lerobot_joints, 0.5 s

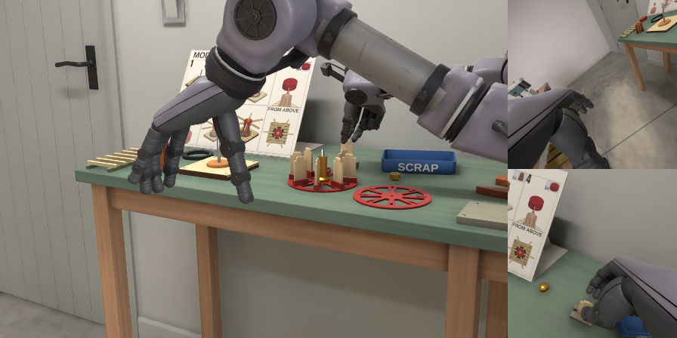R joints 7 14 81 -26 -77 108, 480 -486 897, 33 -5 -94, -15 -99 0, 22, tips 15 28 124, 22 65 125, 5 65 126, -11 40 66, -27 38 60. L joints 0 2 120 7 -83 -6, 456 264 989, 0 0 -100, -99 15 0, 96, tips 15 12 123, 26 -106 124, 5 -106 125, -16 -106 122, -40 -102 103. Torso joints 741. Base. Camera 121 875 1190, 39 -89 -25, -92 -39 -3
{"right_j1.pos": 6.7, "right_j2.pos": 13.9, "right_j3.pos": 81.2, "right_j4.pos": -26.1, "right_j5.pos": -77.0, "right_j6.pos": 108.3, "right_grip.pos": 23, "right_thumb_x.pos": 15.0, "right_thumb_y.pos": 28.2, "right_thumb_z.pos": 124.5, "right_index_x.pos": 22.1, "right_index_y.pos": 65.4, "right_index_z.pos": 125.5, "right_middle_x.pos": 5.0, "right_middle_y.pos": 65.5, "right_middle_z.pos": 125.5, "right_ring_x.pos": -11.3, "right_ring_y.pos": 40.4, "right_ring_z.pos": 66.4, "right_little_x.pos": -27.0, "right_little_y.pos": 37.5, "right_little_z.pos": 59.6, "left_j1.pos": -0.4, "left_j2.pos": 2.3, "left_j3.pos": 120.5, "left_j4.pos": 6.9, "left_j5.pos": -83.2, "left_j6.pos": -6.4, "left_grip.pos": 100, "left_thumb_x.pos": 15.0, "left_thumb_y.pos": 12.2, "left_thumb_z.pos": 123.0, "left_index_x.pos": 26.0, "left_index_y.pos": -105.8, "left_index_z.pos": 123.8, "left_middle_x.pos": 5.0, "left_middle_y.pos": -106.3, "left_middle_z.pos": 124.9, "left_ring_x.pos": -16.1, "left_ring_y.pos": -106.4, "left_ring_z.pos": 121.7, "left_little_x.pos": -39.7, "left_little_y.pos": -102.0, "left_little_z.pos": 103.2, "t1.pos": 740.8, "forward.pos": 0.0, "left.pos": 0.0, "turn_left.pos": 0.0}

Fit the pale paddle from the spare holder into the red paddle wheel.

{"right_j1.pos": 7.7, "right_j2.pos": 13.0, "right_j3.pos": 76.1, "right_j4.pos": -27.7, "right_j5.pos": -73.7, "right_j6.pos": 110.8, "right_grip.pos": 9, "right_thumb_x.pos": 15.0, "right_thumb_y.pos": 35.6, "right_thumb_z.pos": 124.5, "right_index_x.pos": 20.9, "right_index_y.pos": 57.5, "right_index_z.pos": 125.5, "right_middle_x.pos": 5.0, "right_middle_y.pos": 57.6, "right_middle_z.pos": 125.6, "right_ring_x.pos": -11.4, "right_ring_y.pos": 40.4, "right_ring_z.pos": 66.4, "right_little_x.pos": -27.1, "right_little_y.pos": 37.6, "right_little_z.pos": 59.6, "left_j1.pos": -0.3, "left_j2.pos": 2.3, "left_j3.pos": 120.5, "left_j4.pos": 6.9, "left_j5.pos": -83.2, "left_j6.pos": -6.4, "left_grip.pos": 100, "left_thumb_x.pos": 15.0, "left_thumb_y.pos": 12.0, "left_thumb_z.pos": 123.1, "left_index_x.pos": 26.1, "left_index_y.pos": -105.9, "left_index_z.pos": 123.8, "left_middle_x.pos": 5.0, "left_middle_y.pos": -106.3, "left_middle_z.pos": 124.9, "left_ring_x.pos": -16.1, "left_ring_y.pos": -106.4, "left_ring_z.pos": 121.7, "left_little_x.pos": -39.7, "left_little_y.pos": -102.0, "left_little_z.pos": 103.2, "t1.pos": 740.8, "forward.pos": -0.1, "left.pos": -0.1, "turn_left.pos": 0.0}
